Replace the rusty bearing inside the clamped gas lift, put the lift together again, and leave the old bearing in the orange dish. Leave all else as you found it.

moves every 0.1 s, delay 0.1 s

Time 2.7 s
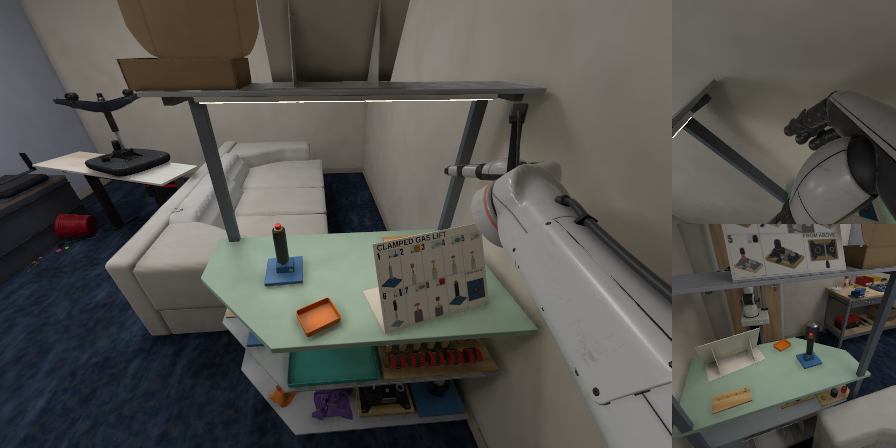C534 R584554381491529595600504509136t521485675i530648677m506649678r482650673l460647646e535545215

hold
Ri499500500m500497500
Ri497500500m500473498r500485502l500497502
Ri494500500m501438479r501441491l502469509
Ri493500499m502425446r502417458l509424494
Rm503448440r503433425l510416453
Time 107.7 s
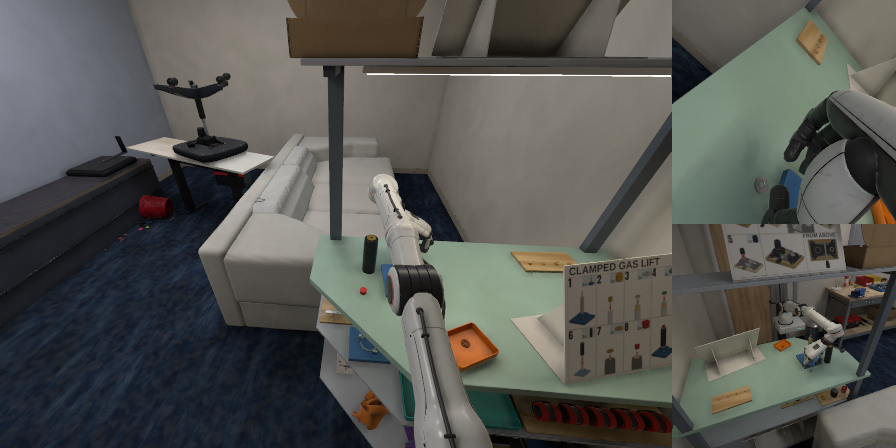C534 R571660437499599486600501497018t524538654i524594656m509562606r486557594l470555585e542601339

hold
R500509497
R500519496
R500524496
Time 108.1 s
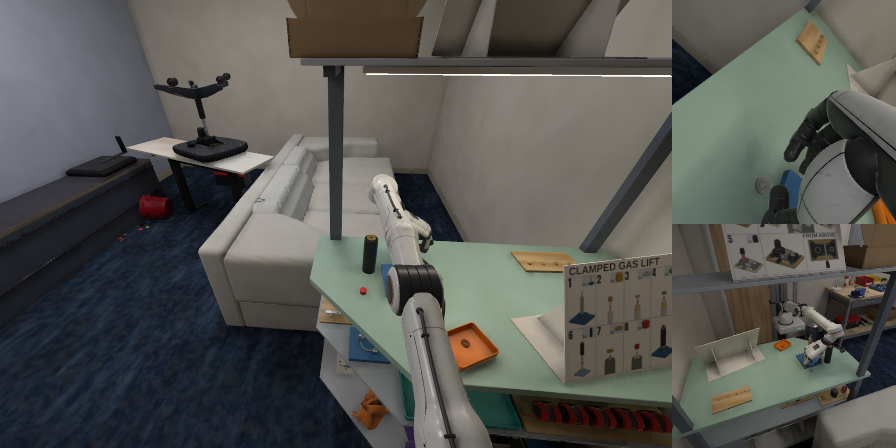C534 R571661437499599486600500497018t524538654i524594656m509562606r486557594l470555585e542601338

R500523497
R500516497
R500509498
hold
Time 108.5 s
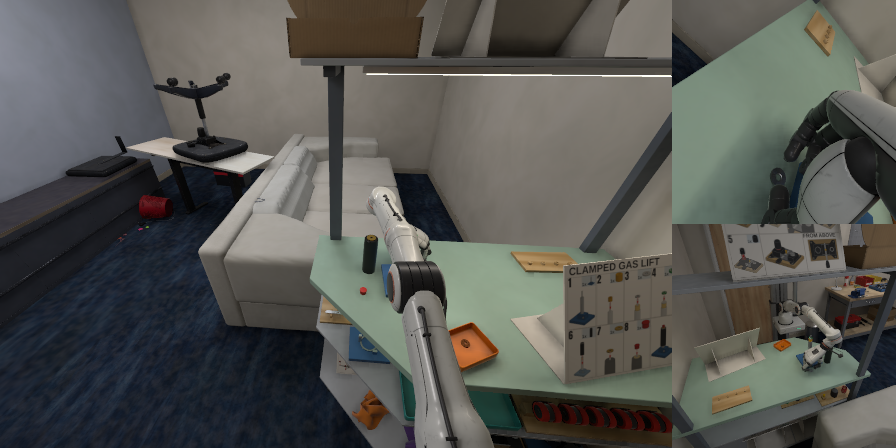C534 R570671436499599486600500497018t524538654i524594656m509562606r486557594l470555585e542598338

hold
hold
hold
R500501499
hold
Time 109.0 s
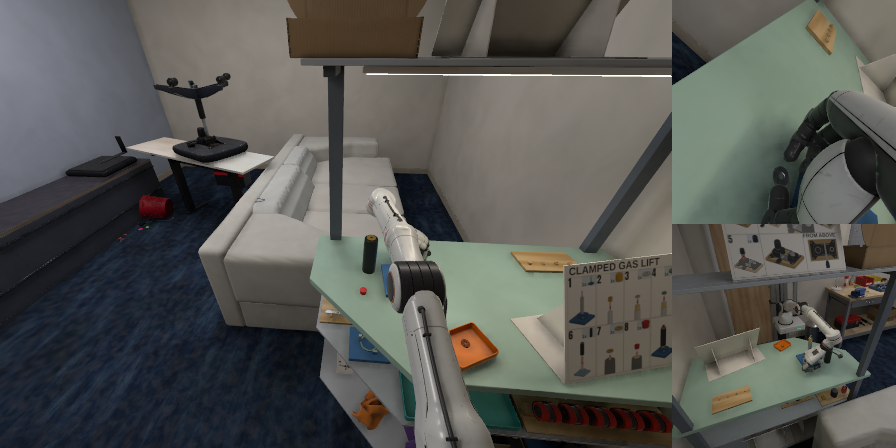C534 R570672436499599486600500497018t524538654i524594656m509562606r486557594l470555585e542598338

R501501499
R501501499
hold
R500501498
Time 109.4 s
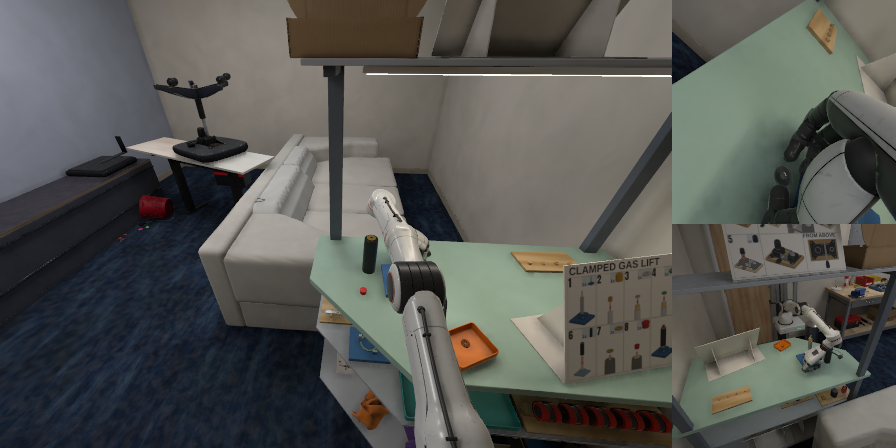C534 R571673436499599486600500497018t524538654i524594656m509562606r486557594l470555585e542599338

R500502498
hold
R500501499
hold
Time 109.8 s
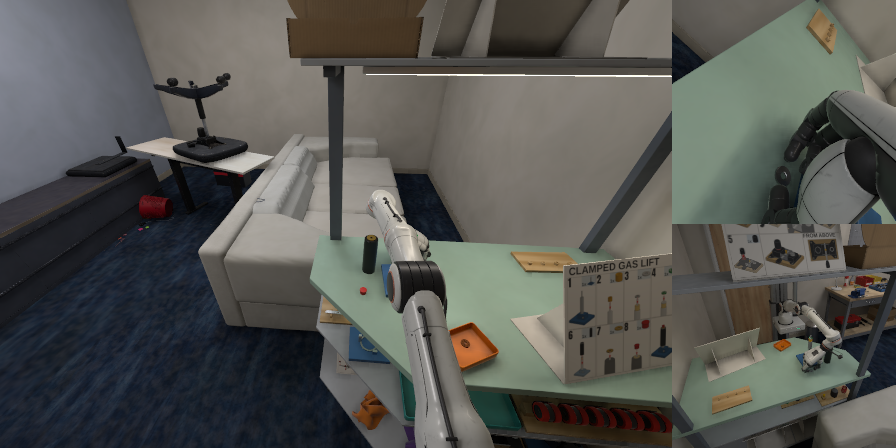C534 R571673436500599486600500497018t524538654i525594656m509562606r486557594l470555585e542598338

Ri499501501
Ri499501502
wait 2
Rt500503500i500498501
Rt500505500i500495500
hold
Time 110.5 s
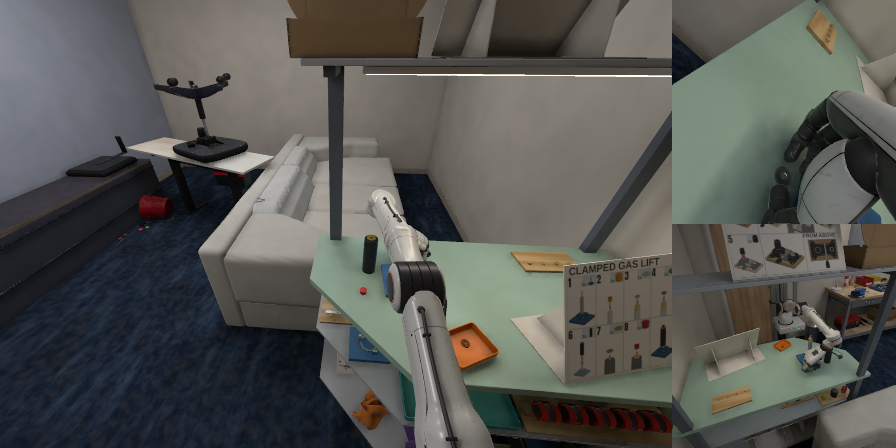C534 R571673436500599486600500497015t524541654i524592656m509562606r486557594l470555585e542598338

Rt500503500i500495500
Ri500496500
Rt500502500i500496501
Rt500502500i500496501
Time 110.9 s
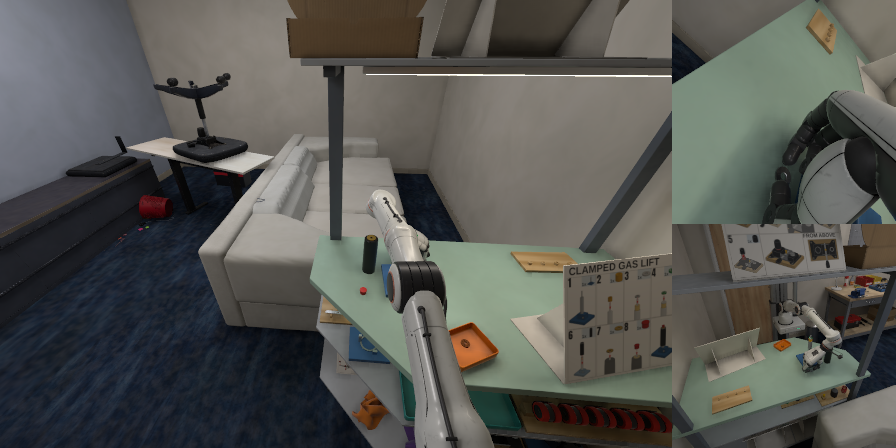C534 R571673436500599486600500497009t524544655i525588656m509562606r486557594l470555585e542598338

Rt500503500i500496501
Rt500504500i500495500
R499501499t500504500i500495500
Rt500500499i500499499l500500499
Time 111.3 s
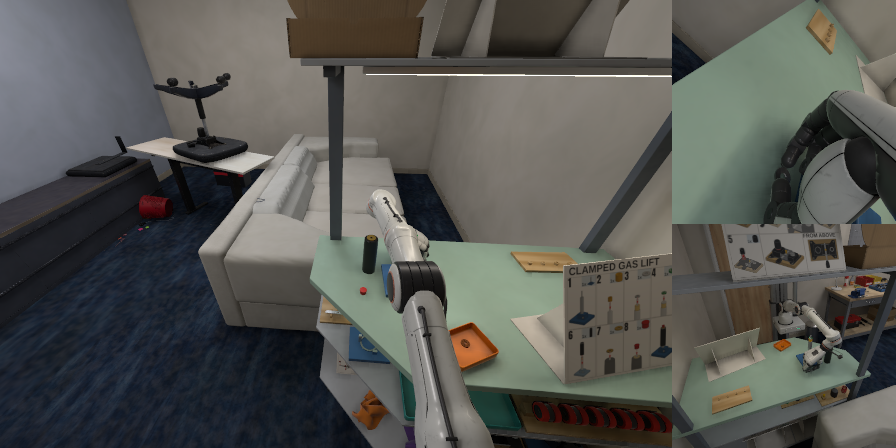C534 R571673436500599486600500497005t524546655i525584657m509562606r486557594l470555585e542598338

Rt501502498i501497498m500500497r500501497l501501497
Rt501503498m500499495r500500496l501501496
Rr500500496l501501496
Rt500504499m500500495r500500496l501501496
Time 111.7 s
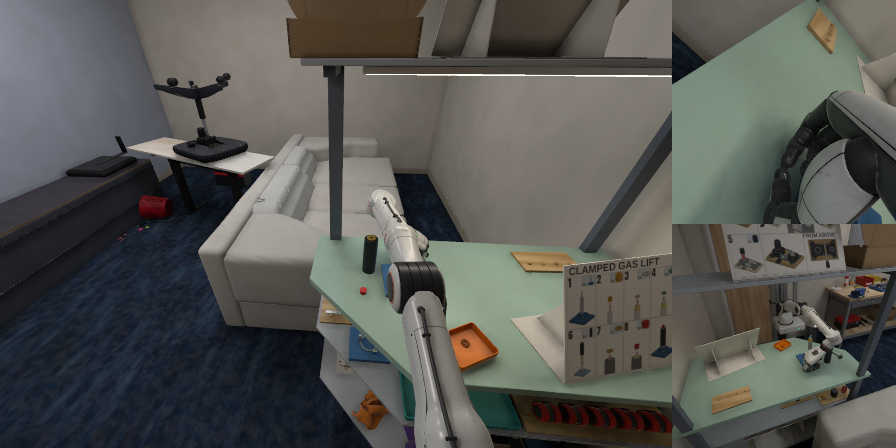C534 R570673436499599486600500497005t525546654i526584656m509561602r486557591l470556581e542599338

Rm500500495r500500496l500501497
R500501498m500500496r500501496l500501497
Rm500500496r500501496l500501497
hold
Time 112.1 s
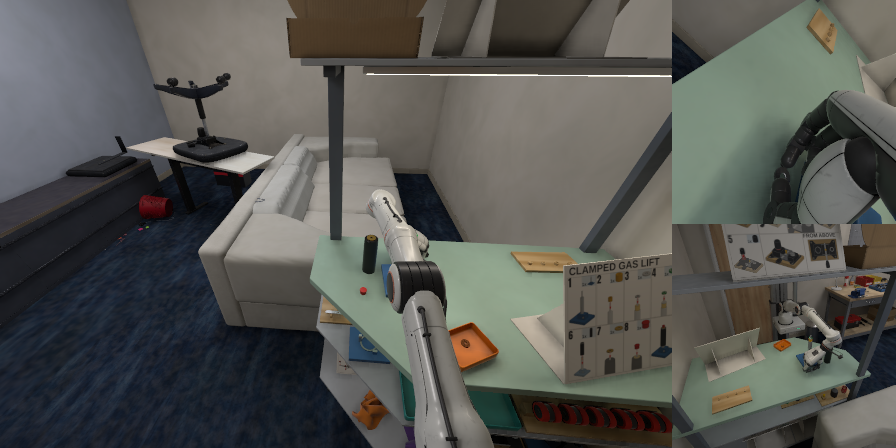C534 R570673436499599486600500497005t525546655i526584656m509561596r486558585l470558577e542599338

Rt500504498i500497500m500501497r499501497l500501498
hold
Rm500502498r499502498l500500499
hold
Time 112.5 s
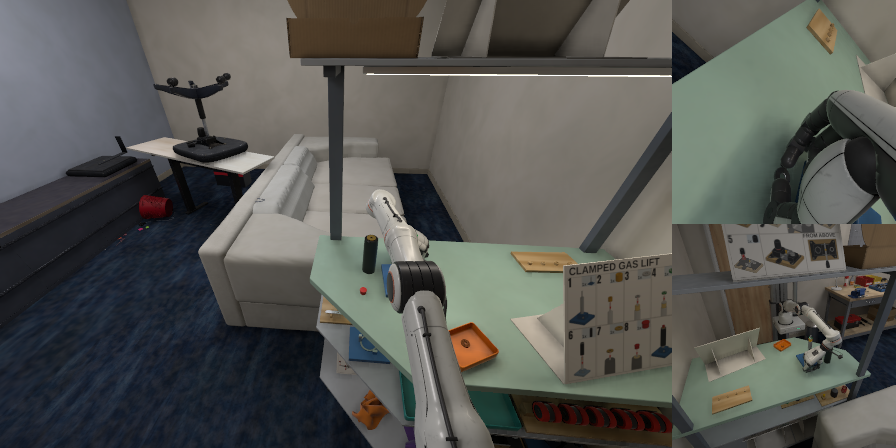C534 R570673436499599486600500497006t524546655i526584656m509563592r485559582l469559574e542598338

hold
R500497499
R500494499
R500491499
R501489499t500502500i500497499
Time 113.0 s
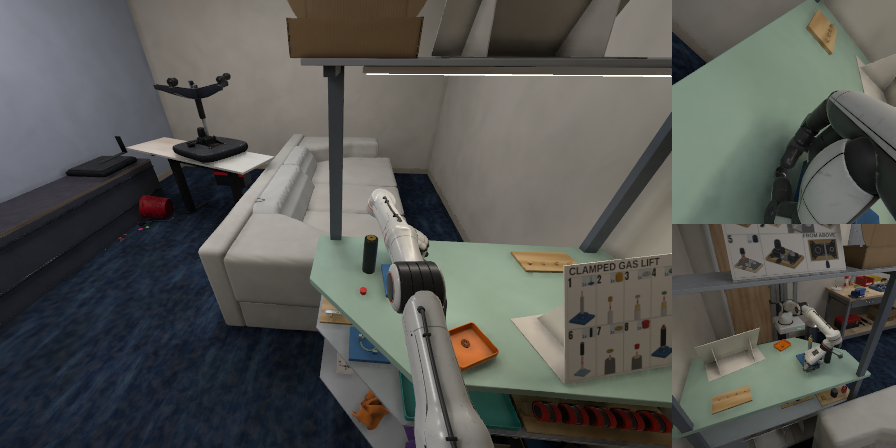C534 R570672436499599486600500497002t524549653i526582656m509563591r485560581l469559574e542598338

R501486500t500502500
R501488500t500502501i500497501m500498514r501497512l501497510
R500494499t500503501i500497501
Rt500503501i500496501
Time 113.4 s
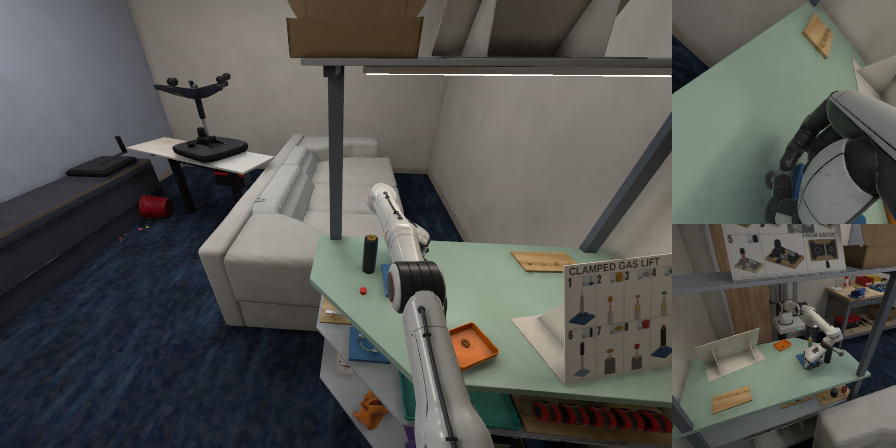C534 R570667437499599486600500497000t525551653i526579656m509562595r486558585l469557577e542598338

Rt500500501i500502500
Rt500493501i499510500
Rt499487501i498515500
Rt499484500i498517500
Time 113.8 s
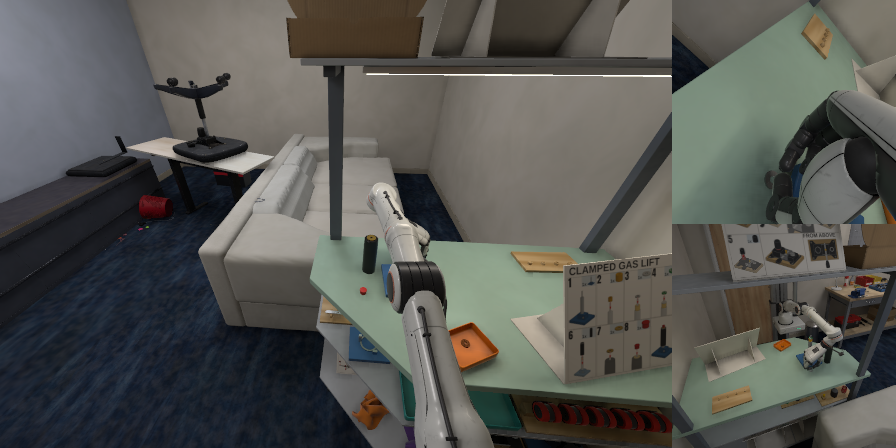C534 R570667437499599486600500497000t525551655i526581656m509561605r486557593l470556584e542599338

Rt499487500i498512500
hold
Rt500497500
hold
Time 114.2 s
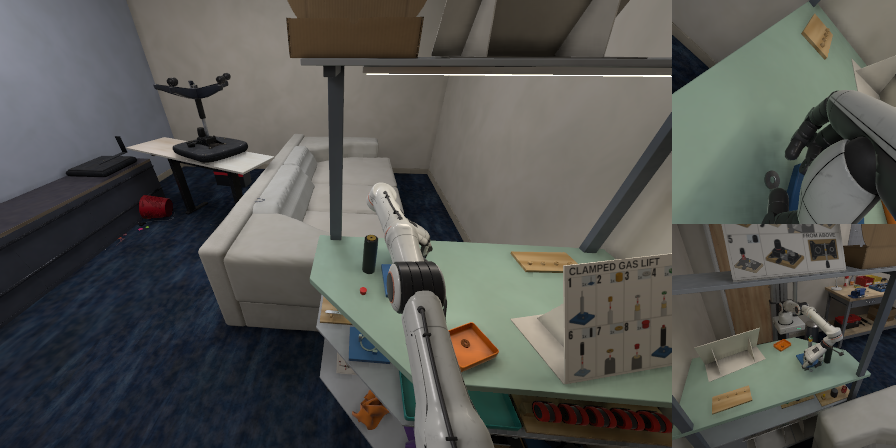C534 R570667437499599486600500497025t523534655i523599657m509561605r486557593l470556584e542599338

hold
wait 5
R500501498502500499500t501505500i501496500
R500504497504500498500t500505499i500497499m500500499
R499507497504500497500t500504500i500498500m499500500
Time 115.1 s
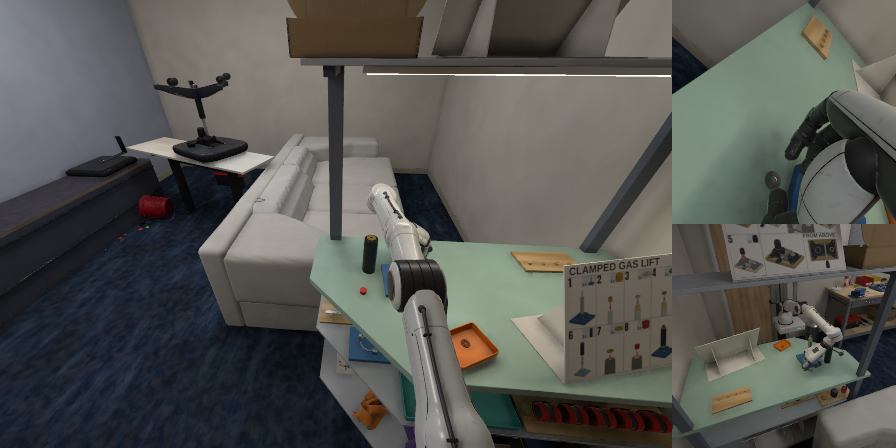C534 R570668436501599489600499497020t524537655i524596656m509561605r486557593l470556584e541594336

R499509498504499497500t500500499i500499500
R499508498t500502499i500497499m500500497r499501497l500500498
R500505498t500498500i500499500m500501500r500500501l500500501
R500502499t500501500i500497499m500501500r500500499l501500500
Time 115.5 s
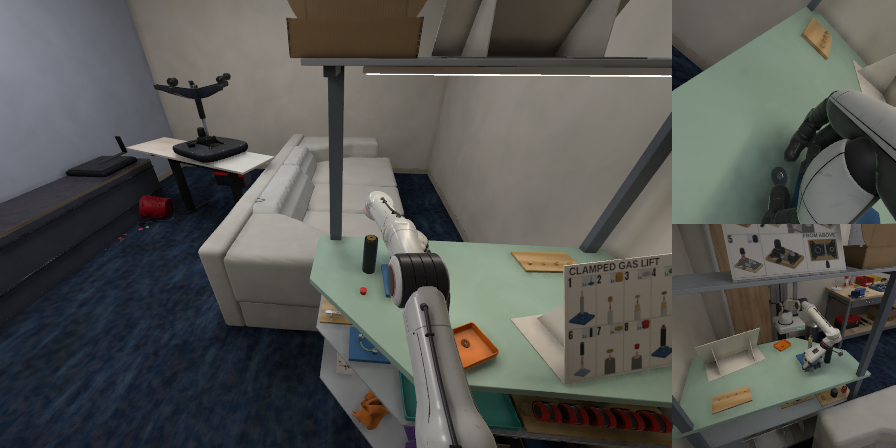C534 R570671436503600492600496498018t524539654i524594656m509561603r486557592l469556583e540591335

Rt500500501i500500501m500500502r500500502l501500501
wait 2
R501499499
R501500499
R501501499
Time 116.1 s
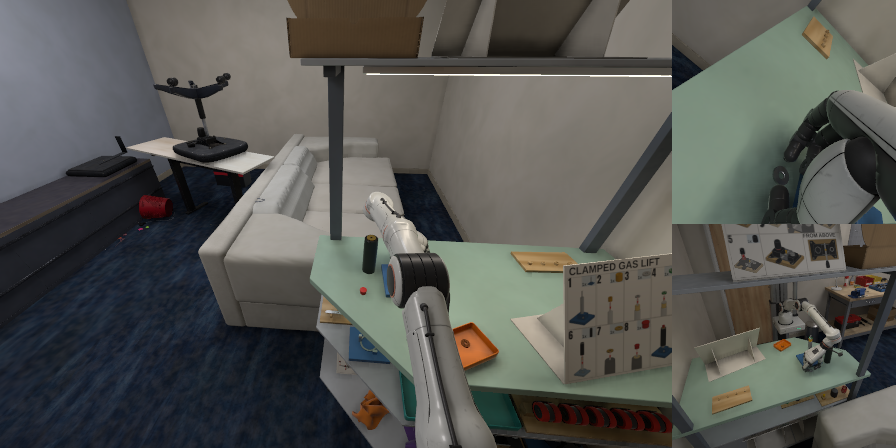C534 R570672436503600492600496498018t524538655i524594657m509561605r486557594l470556584e540591335

R500501499
R500501499
R500501499
R501501499
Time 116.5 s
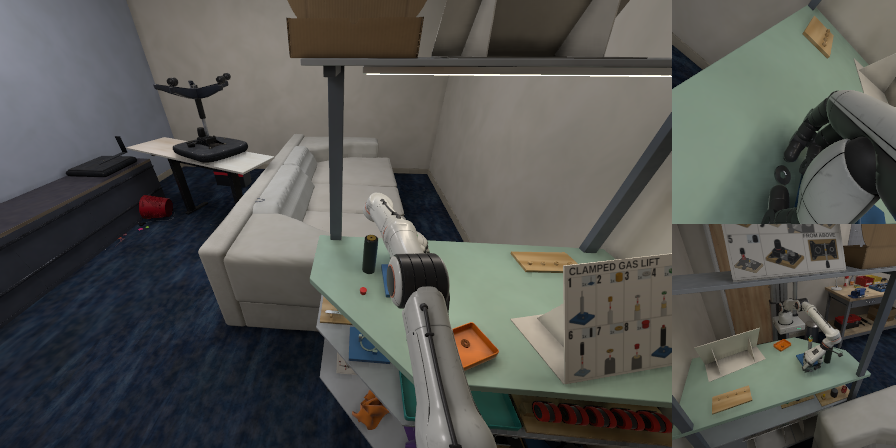C534 R570673436503600492600496498018t524538655i524594657m509561605r486557594l470556584e540591335

R501501499
hold
R500501499
Ri500501500
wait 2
Rt501505500i500495500
hold
R500502498
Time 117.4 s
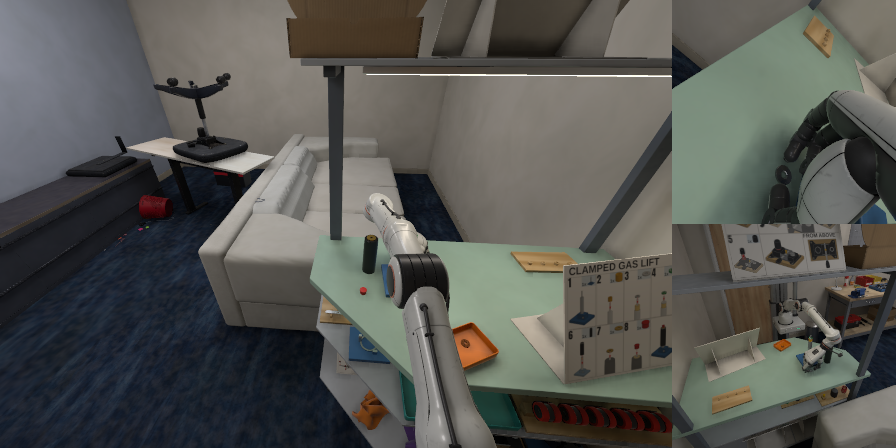C534 R570673437503600492600496498013t524542655i524591656m509561605r486557594l470556584e540591335

Ri501495500
Rt500501500
Rt500501500i501496500
Rt500503501i500496501
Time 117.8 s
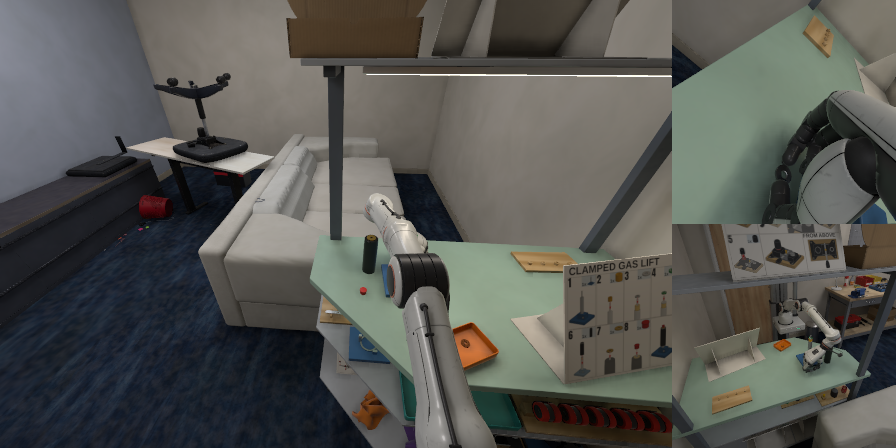C534 R570673436503600492600496498009t525544654i525587656m509561605r486557594l470556584e540591335

Ri500496501
Rt500504500i500496501
Rt500504500i500495501
Rt500500499i500499499
Rt500503498i500497498m500500498r500500497l500500498
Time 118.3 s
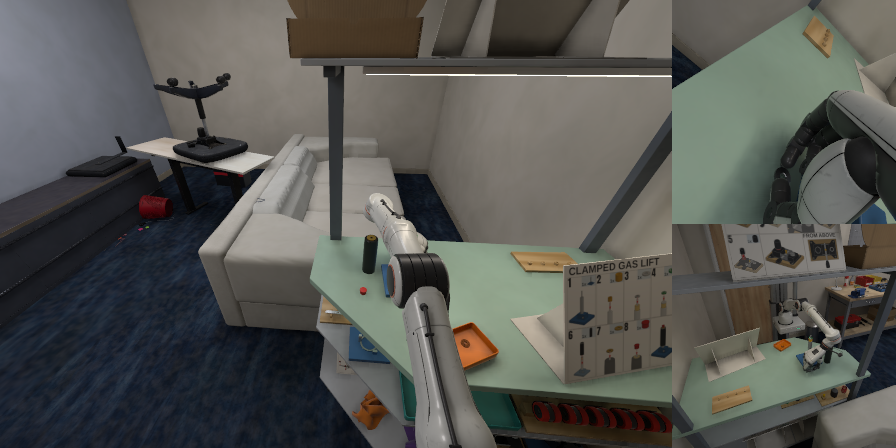C534 R570673437503600493600496498005t525546655i525584657m509561605r486557594l470556584e540591335

R500502499m500500495r500500496l500500496
Rt500504499r500500496l501500496
Ri501496499m500500495r500500496l501501496
R500502498m500500496r500500496l501501496
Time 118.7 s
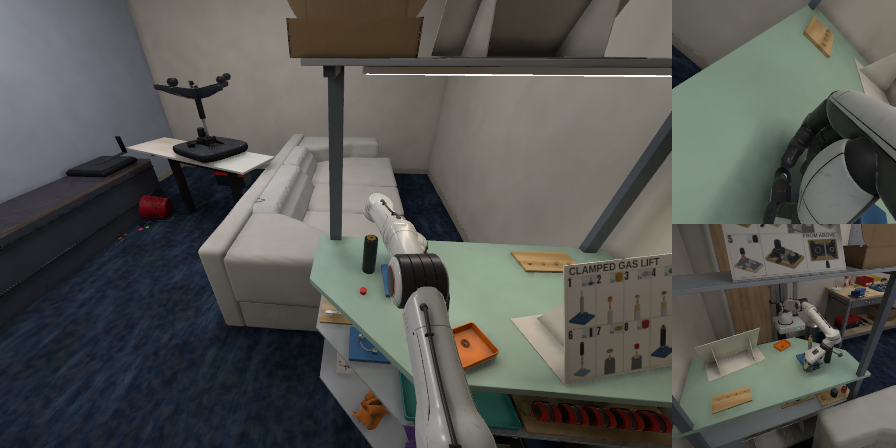C534 R570673437503600492600496498005t524546655i525584656m509561600r486557589l470556580e540591335

Rm500500496r500501496
Rm500500496r500501496l500501497
hold
Rm500501497r499501497l500501498
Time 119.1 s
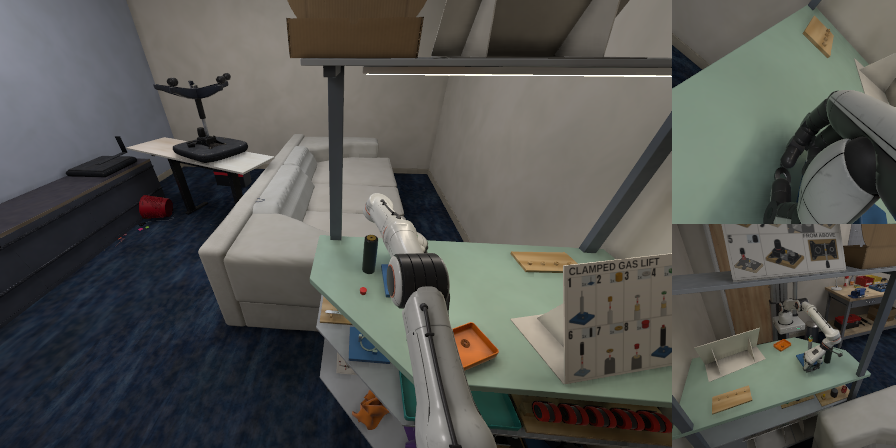C534 R570673436503600492600496498005t524546655i526584656m509562595r486558584l470557576e540591335

hold
hold
R500497499m500501499r500502499
R500494499
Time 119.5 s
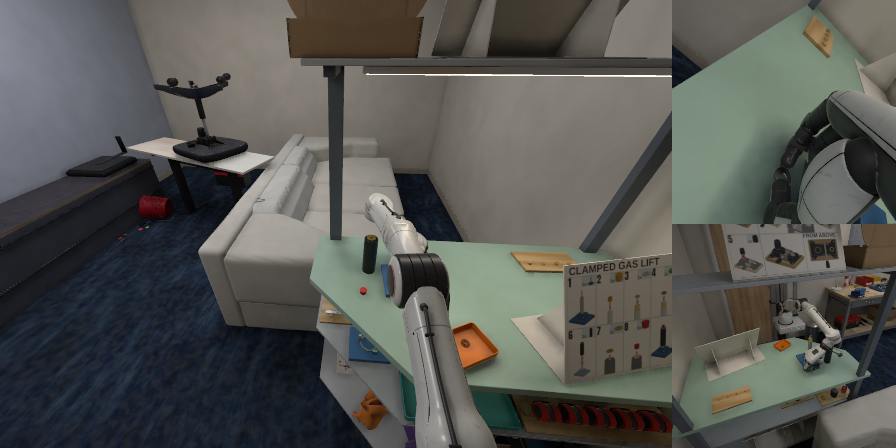C534 R570673436503600492600496498006t524546655i526584656m509563592r486558582l469558575e540591335

R500491499
R500489499
R500487499
R500486500
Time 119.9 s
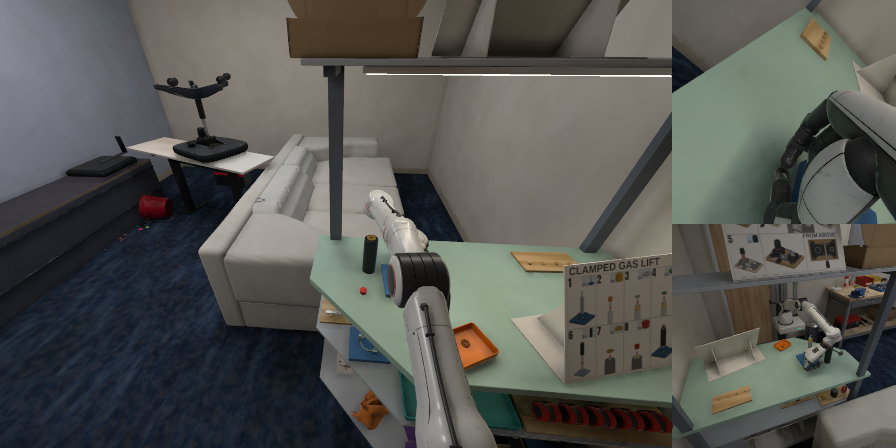C534 R570669436503600492600496498006t524546655i526584657m509563592r486560582l469558575e540590334

R500485500
R500487500
R501491500
hold
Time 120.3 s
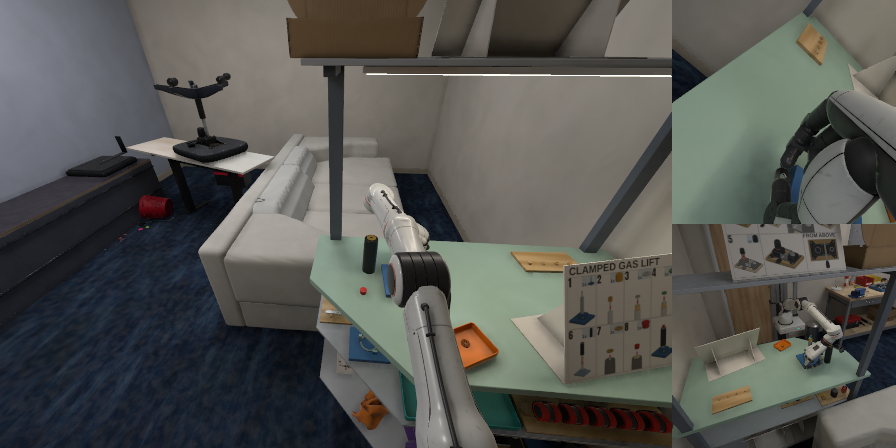C534 R570664437503600492600497498006t524546655i526584657m509563592r486560582l469558575e540589334

hold
hold
R500492499
R500483499
R499473499501500500500
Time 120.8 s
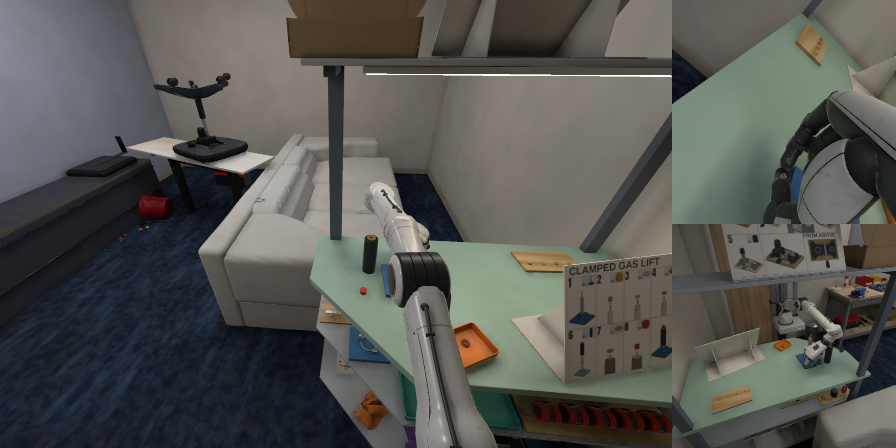C534 R570663437503600492600496498006t524546655i526583657m509563592r486560582l469558575e540590334

R499467500
R498457501502499500500
R497451501502499500500
R497448500502499500500
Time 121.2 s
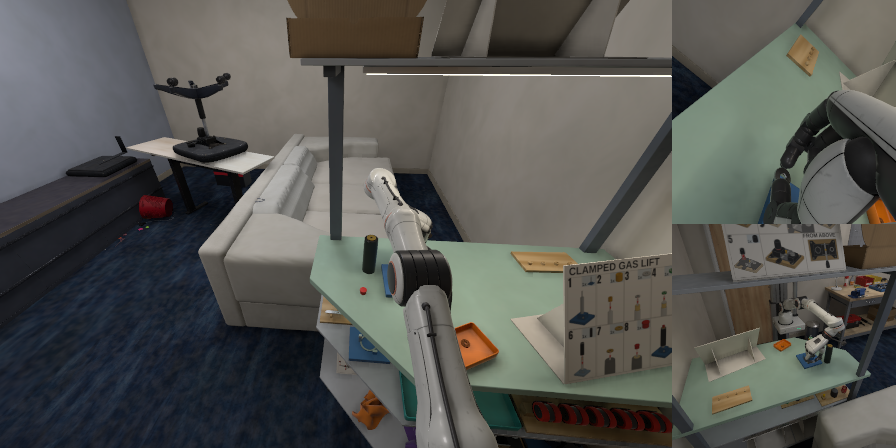C534 R569648438503600494600497498006t524546655i526584657m509563592r486560582l469558575e540587333

R496449499502499500500
R495449492502499500500
R493452485501499500500
R491457477
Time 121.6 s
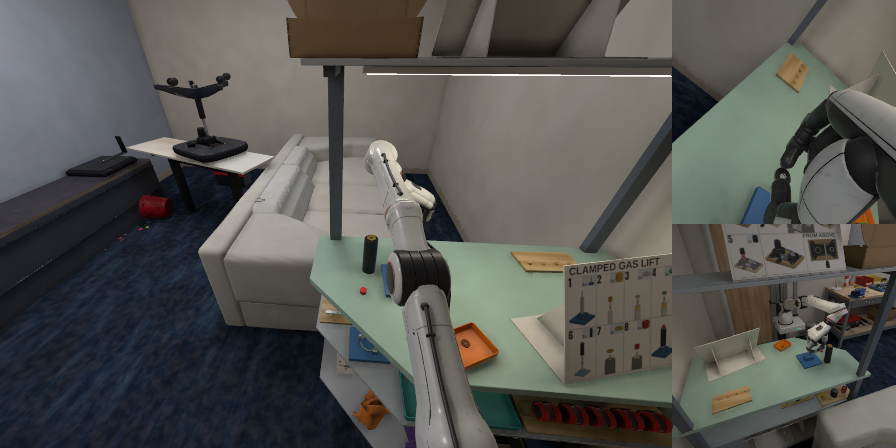C534 R567626437503600498600497500006t524546655i526584657m509563592r486560582l469558575e539585332

R490466472500499501500
R490472466499499501500
R490476459
R490481457498500501500
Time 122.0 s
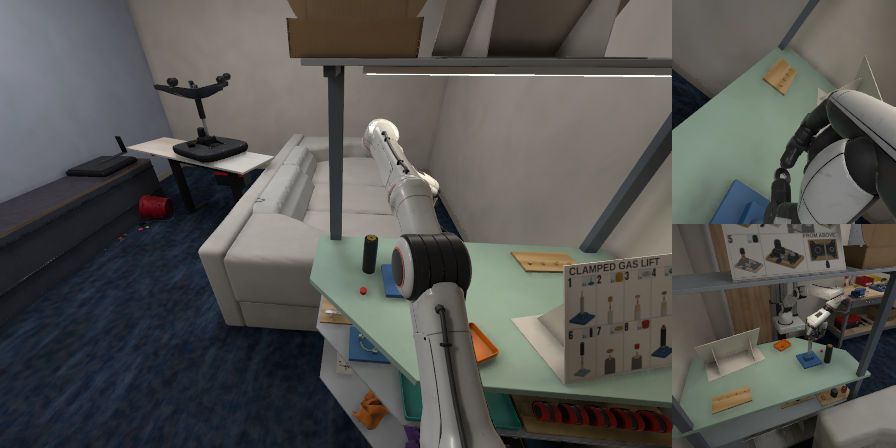C534 R563609424503600499600497501006t524546655i526583657m509563592r486560582l469558575e538562315

R491483457499501501500
R497488466499502501500
R504494481501503502500t501504498l500500499
R508499494501504502500
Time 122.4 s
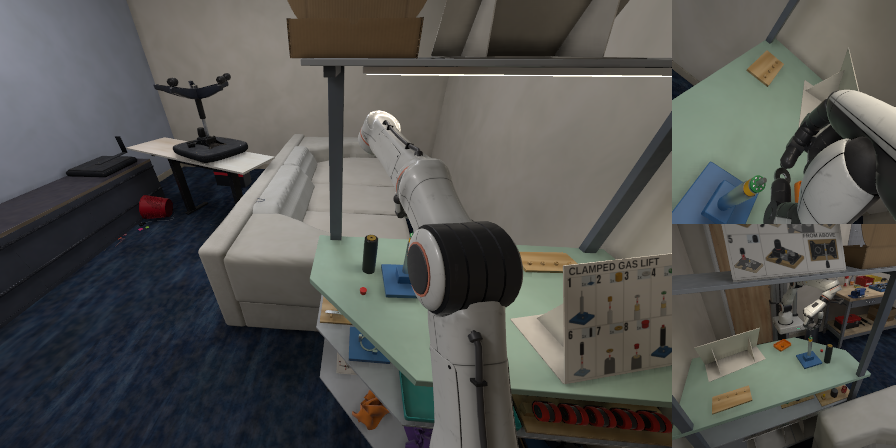C534 R560603409501600499600499500006t524546655i526583657m509563592r486560582l469558574e539551301

R506500499
hold
hold
hold
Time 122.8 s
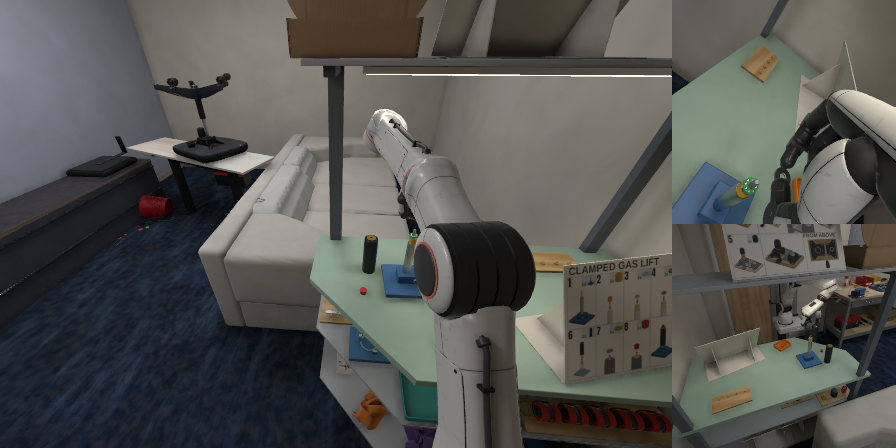C534 R562603408500600500600500497006t525546655i526584657m509563592r486560582l469558574e539551302

R501505501498500500500
R501512504497500500500
R501518507496500500500
R501518507496500500500
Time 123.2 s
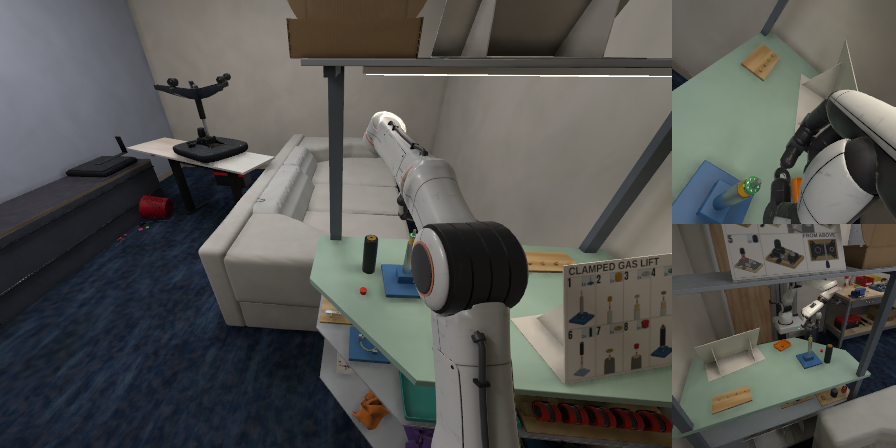C534 R562607409500600497600500497006t525546655i526584657m509563592r486560582l469558574e539554306

R501515504497500501500
R501510501
R501504499
hold
